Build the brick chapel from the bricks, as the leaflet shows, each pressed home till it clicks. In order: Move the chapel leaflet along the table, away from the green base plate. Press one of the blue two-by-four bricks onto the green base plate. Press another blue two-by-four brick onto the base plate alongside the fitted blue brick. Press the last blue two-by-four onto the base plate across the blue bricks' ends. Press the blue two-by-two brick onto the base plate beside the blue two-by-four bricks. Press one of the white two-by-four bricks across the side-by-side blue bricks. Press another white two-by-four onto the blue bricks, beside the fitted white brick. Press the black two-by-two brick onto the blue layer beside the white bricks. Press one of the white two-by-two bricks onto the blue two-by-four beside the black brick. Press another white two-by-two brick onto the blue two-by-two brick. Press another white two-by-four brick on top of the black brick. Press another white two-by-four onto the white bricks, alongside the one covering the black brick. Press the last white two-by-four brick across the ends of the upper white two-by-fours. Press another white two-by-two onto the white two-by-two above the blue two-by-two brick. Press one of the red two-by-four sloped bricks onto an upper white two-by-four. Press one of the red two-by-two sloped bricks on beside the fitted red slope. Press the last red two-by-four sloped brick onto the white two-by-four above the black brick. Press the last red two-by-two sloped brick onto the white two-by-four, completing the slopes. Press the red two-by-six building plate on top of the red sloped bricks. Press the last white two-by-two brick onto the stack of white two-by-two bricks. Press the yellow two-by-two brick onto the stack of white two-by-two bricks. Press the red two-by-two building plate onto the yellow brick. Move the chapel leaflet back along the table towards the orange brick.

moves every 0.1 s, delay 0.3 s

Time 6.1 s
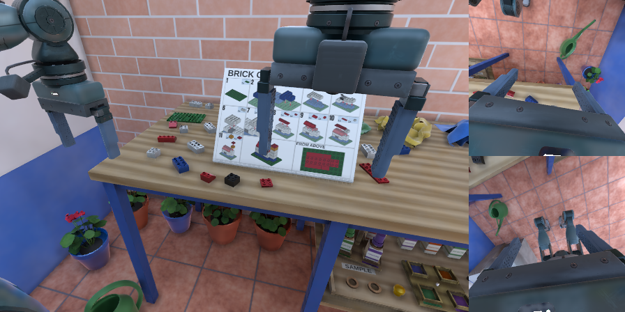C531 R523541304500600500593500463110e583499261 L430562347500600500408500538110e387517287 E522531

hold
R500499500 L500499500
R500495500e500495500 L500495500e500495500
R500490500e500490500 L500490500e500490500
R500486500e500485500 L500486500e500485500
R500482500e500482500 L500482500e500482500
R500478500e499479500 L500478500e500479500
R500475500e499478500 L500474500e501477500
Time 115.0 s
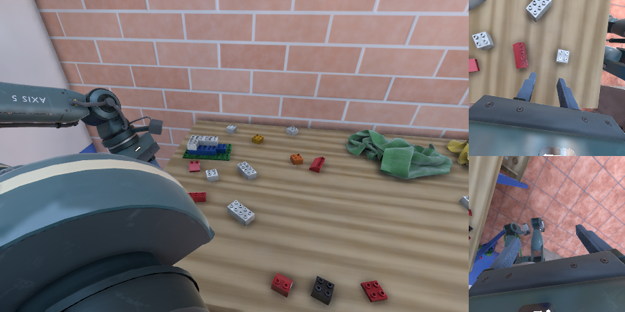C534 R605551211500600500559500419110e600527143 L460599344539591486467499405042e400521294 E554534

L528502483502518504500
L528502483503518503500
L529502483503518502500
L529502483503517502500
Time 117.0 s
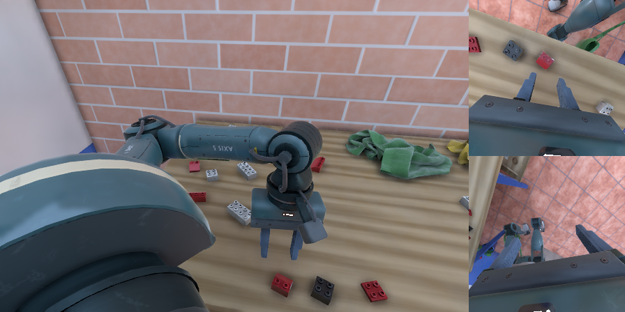C534 R605551211500600500559500419110e600527142 L522603309498599490401499512042e460568351 E554534

L528505486504517498500e537491498
L520508490503513498500
L511511495501509499500
L504508498
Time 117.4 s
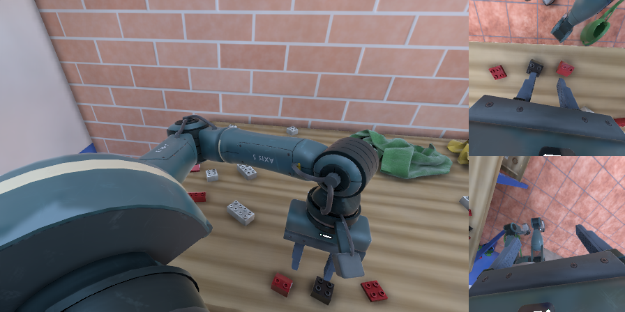C534 R605551211500600500559500419110e600527142 L535604303498600497408500538042e480566352 E554534

L501503499500501499500
hold
hold
L498508502500501500500
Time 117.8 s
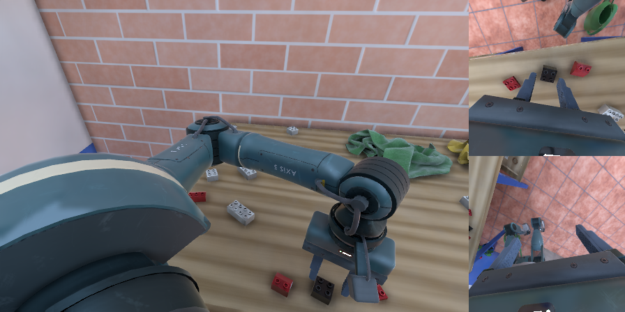C534 R605551211500600500559500419110e600527142 L541608300499600500414500551042e487567350 E554534

L496515503500502500460
L497511503500501500460
L499503501500500500463
L500500500
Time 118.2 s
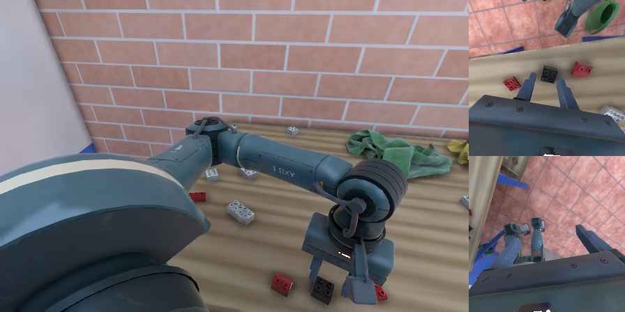C534 R605551211500600500559500419110e600527143 L540610300500600500415500552041e485568350 E554534

hold
hold
hold
hold
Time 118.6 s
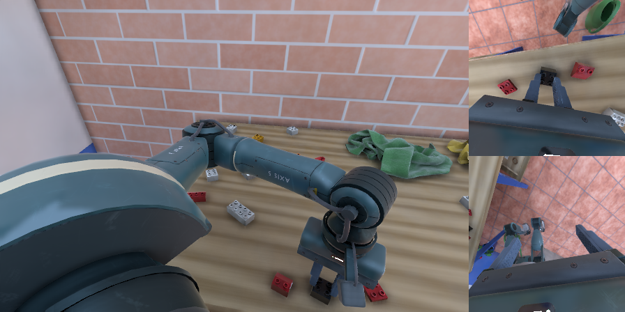C534 R605551211500600500559500419110e600527143 L540612301500600500415500553024e484568350 E554534

L495490508500494500500
L489482518500488500500
L483484528500484500500
L480491535500482501500
L478495538500481501500
L478495538500481500500
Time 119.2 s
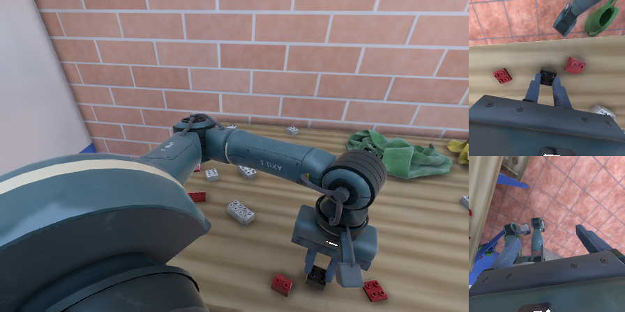C534 R605551211500600500559500419110e600527143 L537607306500600500409500542024e480566352 E554534

L477495538500481500500
L477496538501481500500
L477496538500481500500
L478495538500482500500
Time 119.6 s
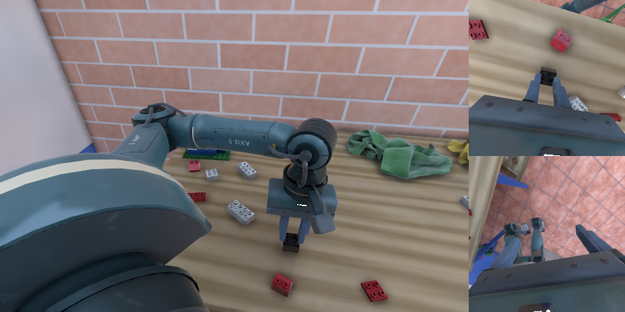C534 R605551211500600500559500419110e600527142 L527604322500600499401500515024e461561353 E554534

L478495538500482501500
L478495537501481501500
L477496537501481500500
L477496538500481500500
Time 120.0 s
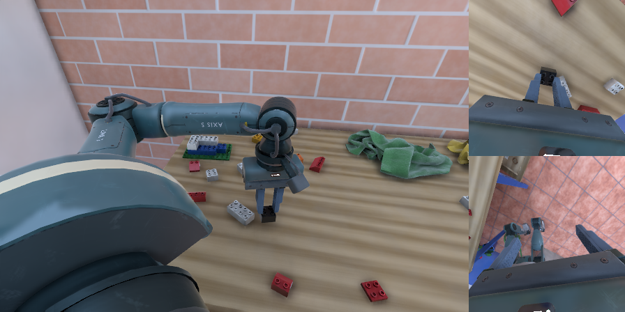C534 R605551211500600500559500419110e600527142 L516602341500600499401500483024e442554348 E554534

L478495538500481500500
L478495538500481500500
L478495537501481500500
L477496537501481500500
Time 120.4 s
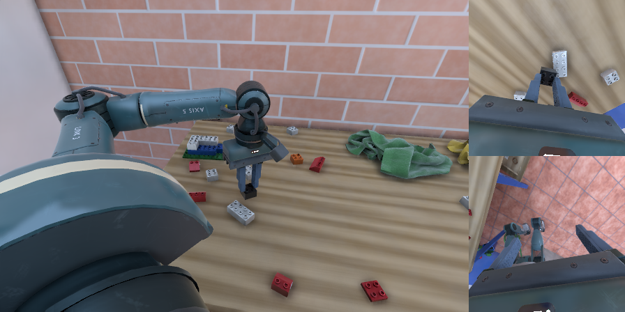C534 R605551211500600500559500419110e600527143 L508600355500600499409500458024e434551345 E554534

L477496537500481501500
L478496538500481501500
L478495538500482500500
L478495537500482500500
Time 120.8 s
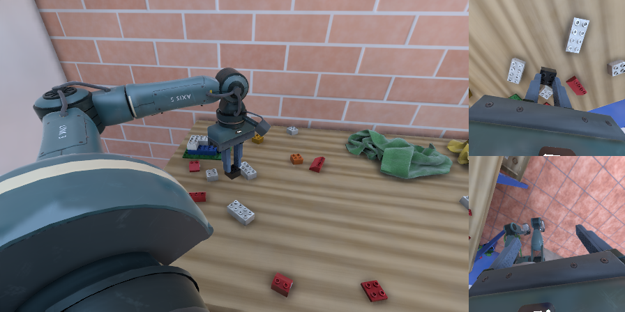C534 R605551211500600500559500419110e600527143 L498598372500600499425500434024e429548342 E554534

L478496537501481500500
L478496537501481500500
L478495537500481500500
L478496537500482500500
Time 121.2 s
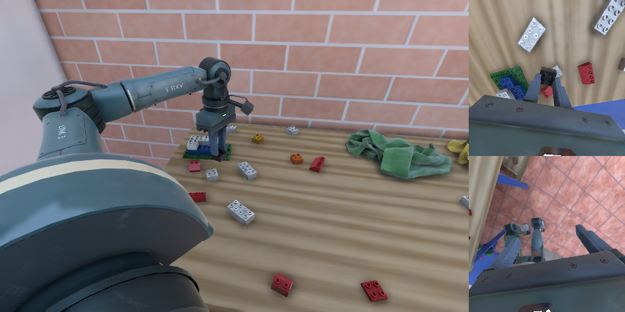C534 R605551211500600500559500419110e600527142 L487596390500600499450499414024e430549343 E554534

L478498537501482501500
L480499534501483501500e517502510
L486505524500487500500
L492509513501492500500
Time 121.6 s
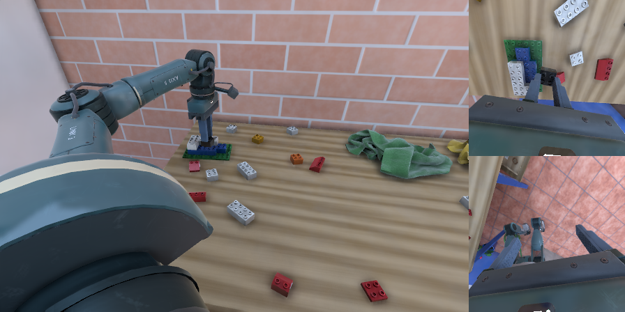C534 R605551211500600500559500419110e600527142 L477594407501600499476499403024e435551346 E554534

L497508505501496501500
hold
hold
hold
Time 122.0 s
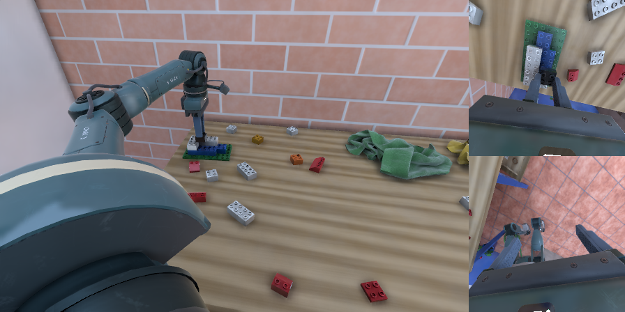C534 R605551211500600500559500419110e600527142 L473597414501600499490499401024e439552347 E554534

L500500500
hold
L500501500
L501503501
L502506501
L501511500
L499512500
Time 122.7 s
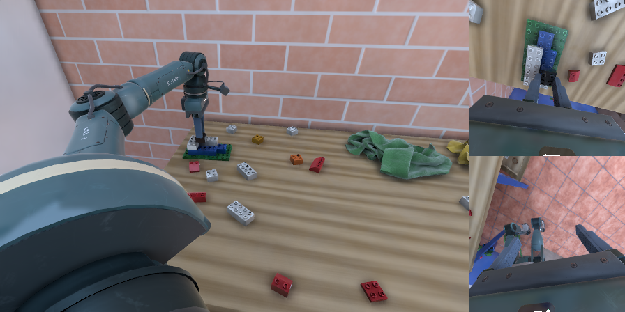C534 R605551211500600500559500419110e600527142 L473598414500600499490500400024e439552348 E554534

L498511502
L499509502
L500506501
L500503500
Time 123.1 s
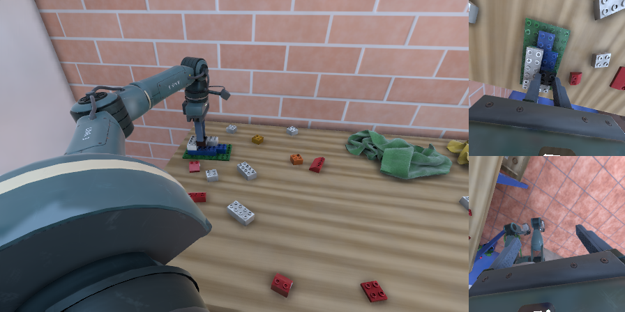C534 R605551211500600500559500419110e600527142 L473602414500600499490499400024e439553348 E554534

L500503500
L500503500
L500504500
hold
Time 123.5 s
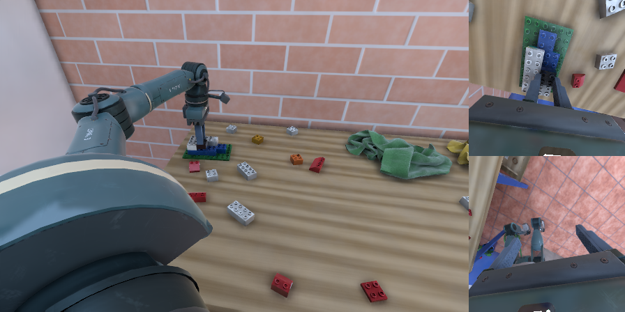C534 R605551211500600500559500419110e600527142 L473605415501600499490499400024e439553348 E554534

L500502500
L500501500
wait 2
L500501500500500500510
L500501500500500500508
hold
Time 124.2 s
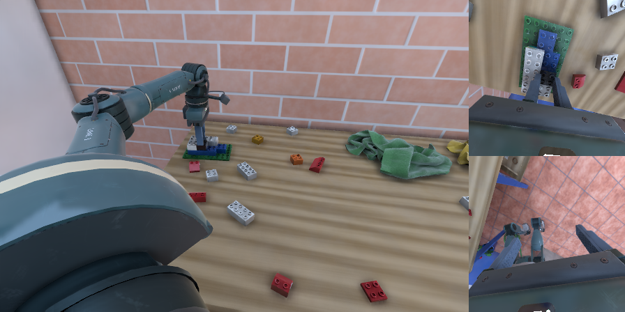C534 R605551211500600500559500419110e600527142 L473605415501600500490500400024e439553348 E554534

hold
L500499500
L500496500
L500495500
L501497500
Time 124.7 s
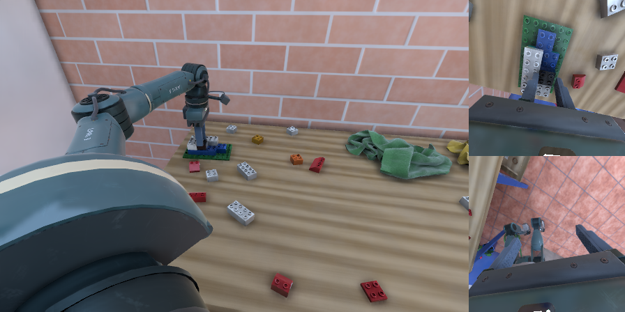C534 R605551211500600500559500419110e600527142 L473605415501600500490500400032e439553348 E554534

hold
hold
L500500500500500500476
hold
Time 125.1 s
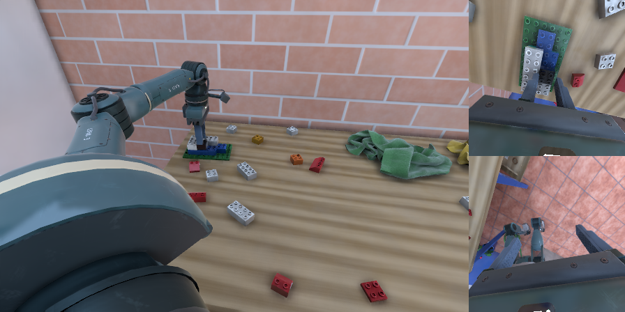C534 R605551211500600500559500419110e600527142 L473604415501600500490500400032e439553348 E554534

hold
hold
hold
hold
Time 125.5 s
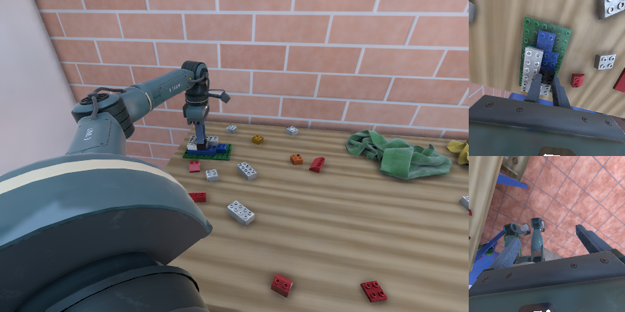C534 R605551211500600500559500419110e600527142 L474604415501600500490500400017e439553348 E554534

hold
L500502500
L500504500
L500507500
L500508500
L500512500
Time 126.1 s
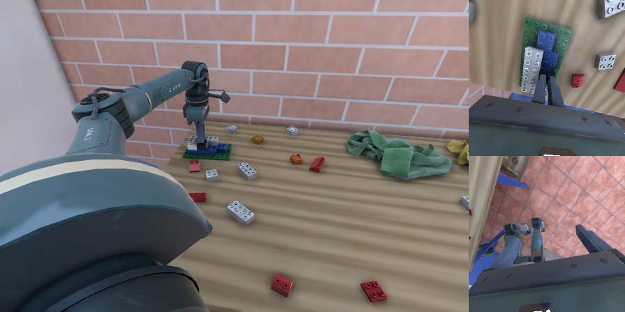C534 R605551211500600500559500419110e600527142 L474604415501600500490500400007e439553348 E554534

L500514500500500501500
L500515500
L500514500
L500508500
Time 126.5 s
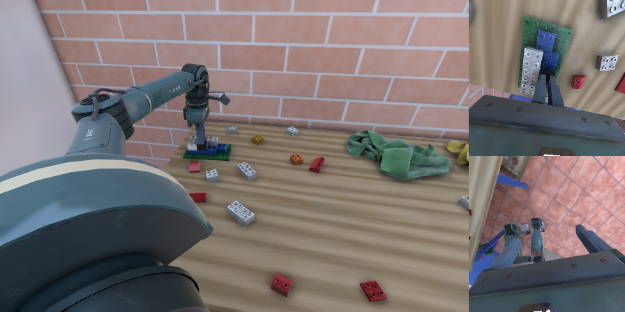C534 R605552211500600500559500419110e600527143 L474605415501600500490500400007e439553348 E554534

L500503500
L500501500
hold
hold
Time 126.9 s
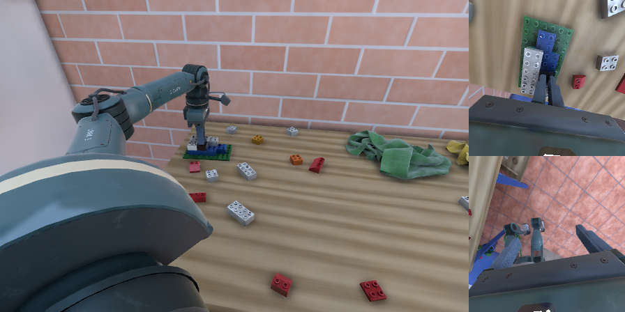C534 R605552211500600500559500419110e600527143 L474605415500600500490500400007e439553348 E554534

hold
L502494492500497500500
L505488482500493500535
L510491471500490499500
L513499461500488499500
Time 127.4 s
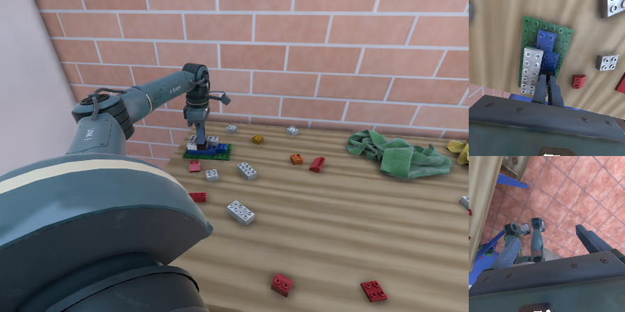C534 R605551211500600500559500419110e600527142 L474605415500600500490500400007e439553348 E554534

L514503456499487500500
L513504456499487500500
L513506459499488500500
L512507464500489500500
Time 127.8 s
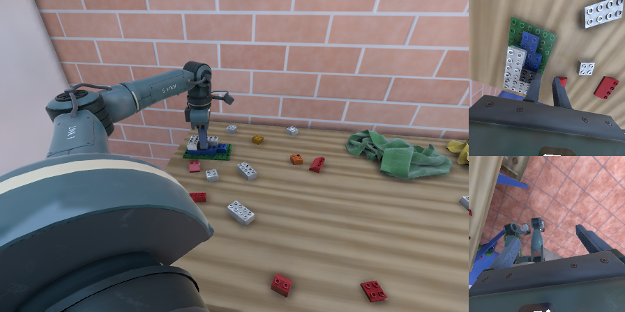C534 R605551211500600500559500419110e600527142 L477602402500600501504501400028e430549343 E554534

L508510476500492500500
L504512488499495500500
L502508496499497499500
L501503499
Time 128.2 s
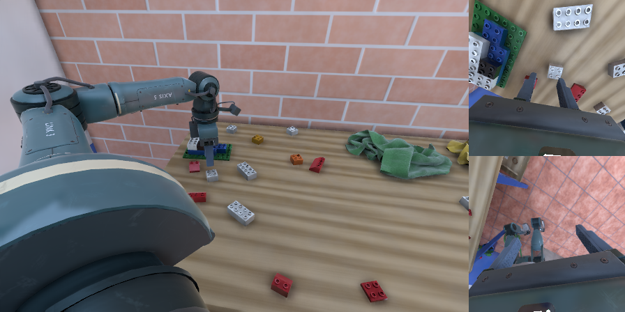C534 R605551211500600500559500419110e600527142 L483605383500600501524501403042e423545338 E554534

hold
hold
L500508501500502501500
L500515502500503501460
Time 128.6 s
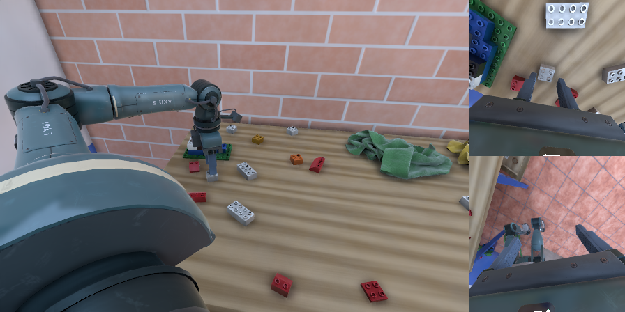C534 R605551211500600500559500419110e600527142 L484608381501600500527500404042e423545338 E554534

L500512501500502500460
L500504501500500500462
L500500500500500500500
hold
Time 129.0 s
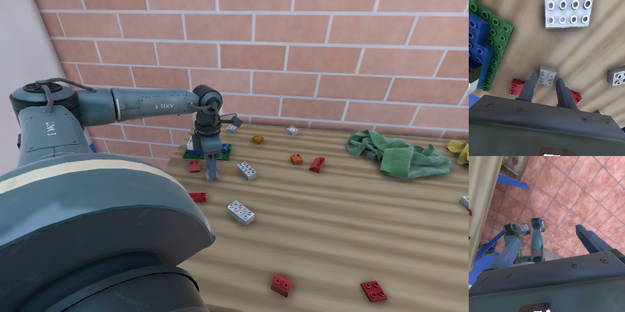C534 R605551211500600500559500419110e600527142 L484612382500600500525500403034e424545338 E554534

hold
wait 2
L500489505500503500500
L499479513500506500500
L498477525500509500500
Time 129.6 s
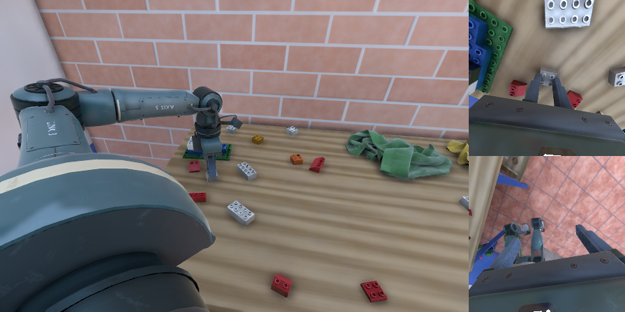C534 R605551211500600500559500419110e600527142 L484612382500600500524500403024e424545338 E554534

L497479536500511500500
L497481542500512500500
L497483543501512500500
L497485540501512500500
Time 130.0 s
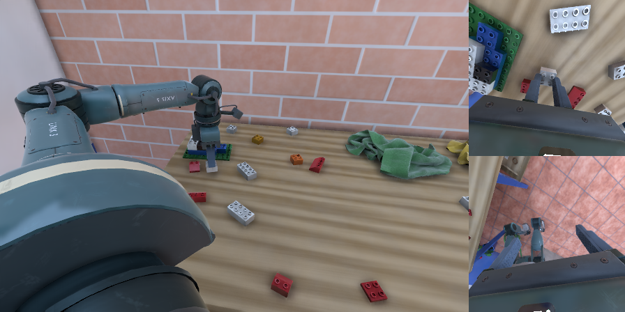C534 R605551211500600500559500419110e600527142 L483604390500600500514500401024e428548342 E554534

L497489535501511500500e528505515
L498498524500508500500
L499505514501505500500
L499507506
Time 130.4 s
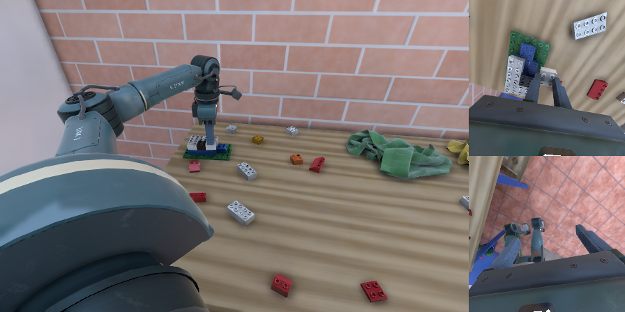C534 R605551211500600500559500419110e600527142 L482597408501600499496499400024e440552348 E554534

hold
hold
hold
hold
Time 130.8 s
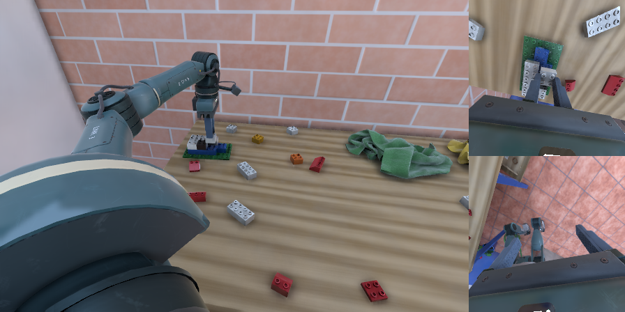C534 R605551211500600500559500419110e600527142 L482598413501600500490500401024e443552349 E554534

hold
L501500501
hold
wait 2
L500501501
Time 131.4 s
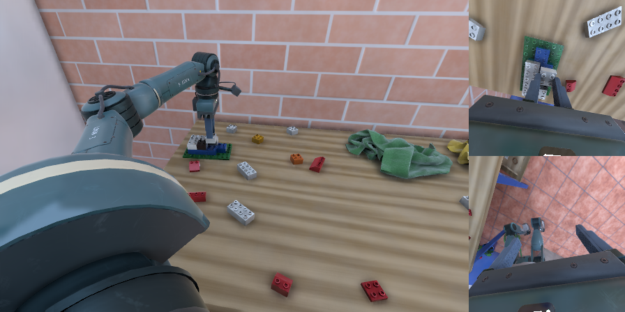C534 R605551211500600500559500419110e600527142 L482598413500600500490500401024e443553349 E554534

L500504501499500501500
L500508501
L499511501
L498511501
L498509501
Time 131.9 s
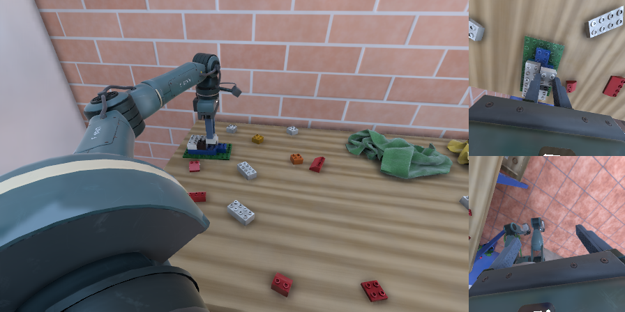C534 R605551211500600500559500419110e600527142 L482599414500600499490499401024e444553350 E554534

L499507501
L500505500
L500503500
L500502500
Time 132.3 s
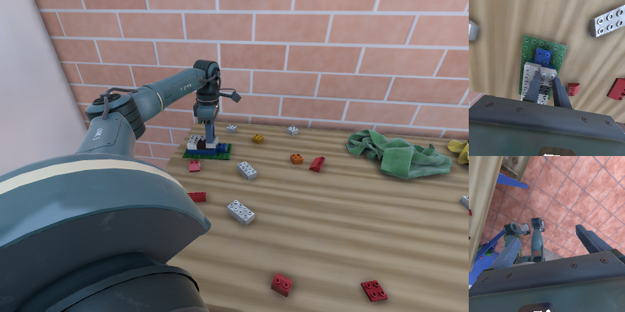C534 R605551211500600500559500419110e600527143 L481603414500600499490499401024e444554349 E554534

L500503500
L500504500
L500503500
L500501500
hold
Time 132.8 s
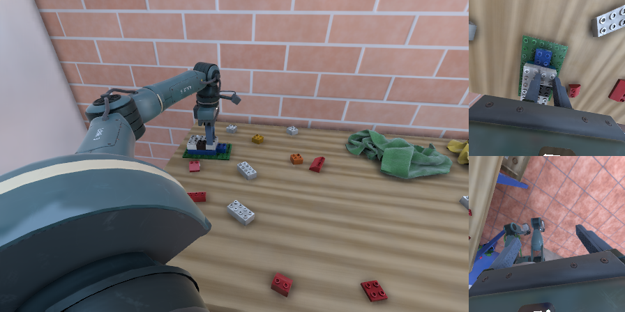C534 R605551211500600500559500419110e600527143 L481605414500600500490500401024e444554350 E554534

hold
L500501500500500500510
L500501500500500500508
hold
hold
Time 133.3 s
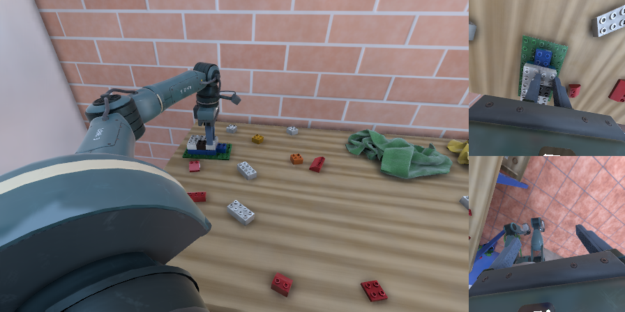C534 R605551211500600500559500419110e600527143 L481605414500600499490499401024e444554349 E554534

hold
L500497500
L500494500
L501495500
L501498500
hold
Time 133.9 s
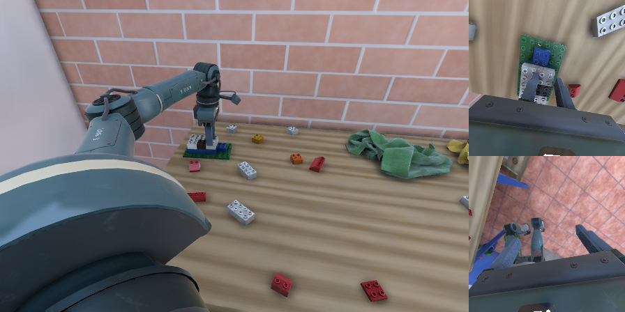C534 R605551211500600500559500419110e600527142 L481604414500600499490499401032e444554349 E554534

hold
L500499500500500500476
hold
L500500500
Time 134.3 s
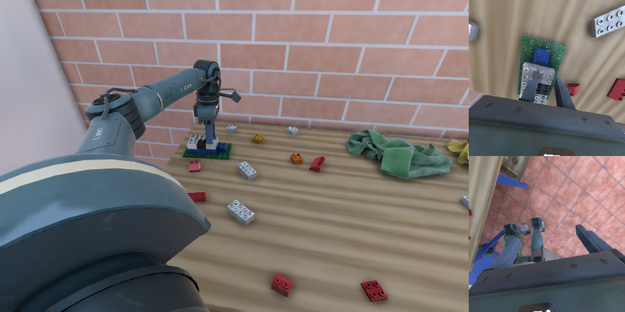C534 R605551211500600500559500419110e600527142 L482603414500600499490499401032e444554349 E554534

hold
hold
hold
hold
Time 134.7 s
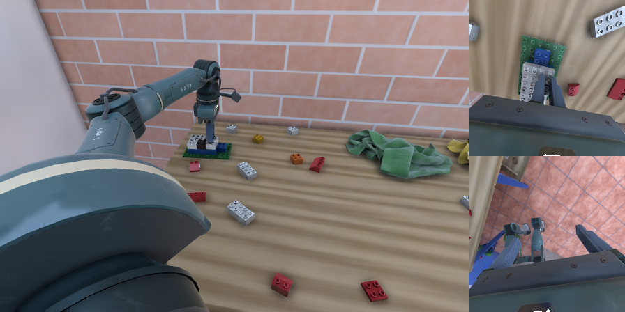C534 R605551211500600500559500419110e600527143 L482603414500600499490499401007e444554349 E554534

L500502500
L500505500
L500507500
L500508500
L500512500
L500513500
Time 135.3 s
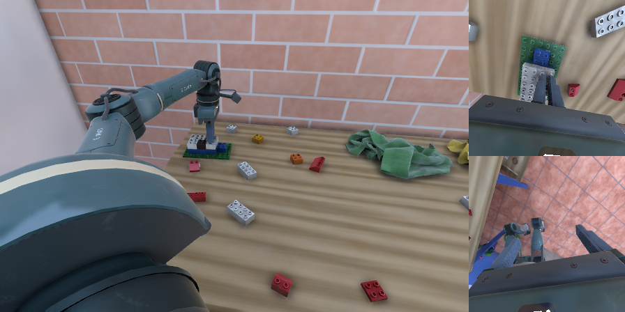C534 R605551211500600500559500419110e600527143 L482604414500600499490499401007e444554349 E554534

L500514500
L500513500
L500508500
L500502500
